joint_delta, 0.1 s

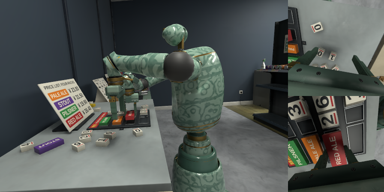R joints 77 -10 -73 82 115 -135 40, 411 119 915, 0 0 -100, -99 -11 0, 49. L joints 116 80 -98 119 135 -117 78, 402 387 1002, 0 -1 -100, 0 100 -1, 110. Torso joints 284. Base. Camera 206 1041 1188, 12 -98 -18, -99 -11 -7

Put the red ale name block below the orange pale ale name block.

R493502501499491503494486 B500500500
